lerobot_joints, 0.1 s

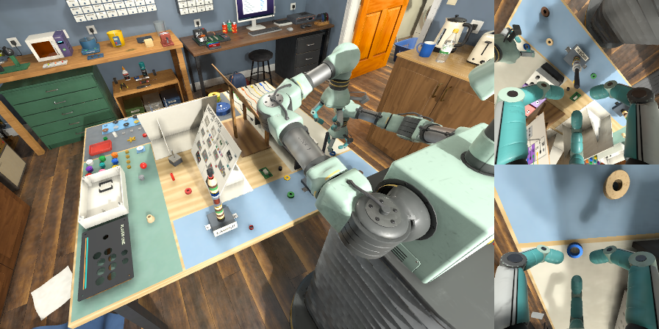R joints 58 27 -57 63 93 -111 8, 597 -259 45, 0 0 -100, 57 82 0, 43, tips 0 -29 133, 26 14 133, -25 15 132. L joints 97 4 -76 88 145 -132 120, 460 -50 345, 0 0 -100, -97 25 0, 42, tips 0 30 132, 25 -14 132, -25 -14 132. Torso joints 415. Base. Camera -75 504 857, 66 -27 -70, -42 -91 -5
{"right_j1.pos": 57.9, "right_j2.pos": 27.5, "right_j3.pos": -56.8, "right_j4.pos": 63.4, "right_j5.pos": 93.5, "right_j6.pos": -111.0, "right_j7.pos": 7.7, "right_grip.pos": 30, "right_thumb_x.pos": 0.0, "right_thumb_y.pos": -29.4, "right_thumb_z.pos": 132.8, "right_index_x.pos": 25.6, "right_index_y.pos": 14.4, "right_index_z.pos": 132.6, "right_middle_x.pos": -25.5, "right_middle_y.pos": 14.9, "right_middle_z.pos": 132.4, "left_j1.pos": 96.7, "left_j2.pos": 4.5, "left_j3.pos": -75.7, "left_j4.pos": 88.3, "left_j5.pos": 144.8, "left_j6.pos": -132.5, "left_j7.pos": 119.5, "left_grip.pos": 30, "left_thumb_x.pos": 0.0, "left_thumb_y.pos": 29.8, "left_thumb_z.pos": 132.4, "left_index_x.pos": 25.2, "left_index_y.pos": -14.4, "left_index_z.pos": 132.4, "left_middle_x.pos": -24.7, "left_middle_y.pos": -14.0, "left_middle_z.pos": 132.2, "t1.pos": 415.0, "forward.pos": 0.0, "left.pos": 0.0, "turn_left.pos": 0.0}

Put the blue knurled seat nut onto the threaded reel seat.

{"right_j1.pos": 57.2, "right_j2.pos": 27.1, "right_j3.pos": -56.6, "right_j4.pos": 62.1, "right_j5.pos": 92.2, "right_j6.pos": -109.5, "right_j7.pos": 6.2, "right_grip.pos": 30, "right_thumb_x.pos": 0.0, "right_thumb_y.pos": -29.9, "right_thumb_z.pos": 133.4, "right_index_x.pos": 25.9, "right_index_y.pos": 14.5, "right_index_z.pos": 132.8, "right_middle_x.pos": -25.7, "right_middle_y.pos": 15.1, "right_middle_z.pos": 132.5, "left_j1.pos": 96.7, "left_j2.pos": 4.5, "left_j3.pos": -75.7, "left_j4.pos": 88.3, "left_j5.pos": 144.8, "left_j6.pos": -132.5, "left_j7.pos": 119.5, "left_grip.pos": 30, "left_thumb_x.pos": 0.0, "left_thumb_y.pos": 30.5, "left_thumb_z.pos": 132.4, "left_index_x.pos": 25.3, "left_index_y.pos": -14.4, "left_index_z.pos": 132.4, "left_middle_x.pos": -24.7, "left_middle_y.pos": -14.1, "left_middle_z.pos": 132.1, "t1.pos": 415.0, "forward.pos": 0.0, "left.pos": 0.0, "turn_left.pos": 0.0}
